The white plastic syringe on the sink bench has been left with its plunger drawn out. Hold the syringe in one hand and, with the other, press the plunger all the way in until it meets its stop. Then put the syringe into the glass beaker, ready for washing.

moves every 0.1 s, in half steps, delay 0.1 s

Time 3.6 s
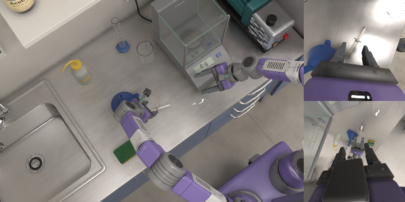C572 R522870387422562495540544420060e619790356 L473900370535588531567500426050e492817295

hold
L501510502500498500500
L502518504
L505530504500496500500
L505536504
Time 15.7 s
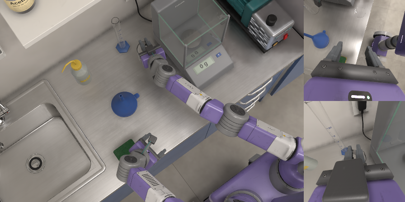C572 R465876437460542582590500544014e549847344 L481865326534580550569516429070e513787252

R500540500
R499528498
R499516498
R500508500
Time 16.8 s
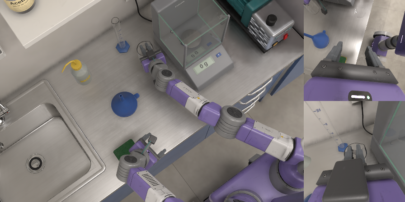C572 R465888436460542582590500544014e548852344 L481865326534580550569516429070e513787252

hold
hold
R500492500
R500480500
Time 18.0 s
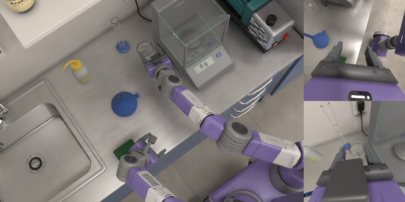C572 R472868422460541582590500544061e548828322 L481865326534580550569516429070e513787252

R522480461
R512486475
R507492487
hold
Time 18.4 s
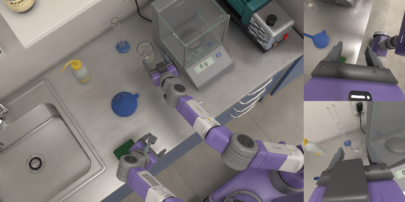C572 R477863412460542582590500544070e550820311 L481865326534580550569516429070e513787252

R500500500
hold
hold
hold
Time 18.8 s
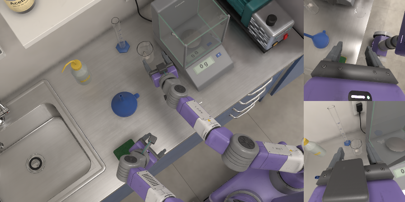C572 R477863412460542582590500544070e550820311 L481865326534580550569516429070e513787252

hold
hold
hold
hold
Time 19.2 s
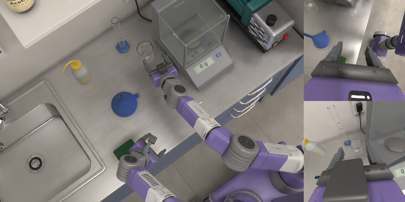C572 R477863412461542582590500544070e550820311 L481865326534580550569516429070e513787252

hold
hold
hold
hold
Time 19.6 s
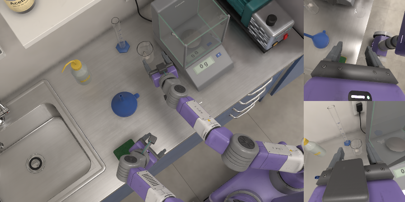C572 R477863412461542582590500544070e550820311 L481865326534580550569516429070e513787252

done
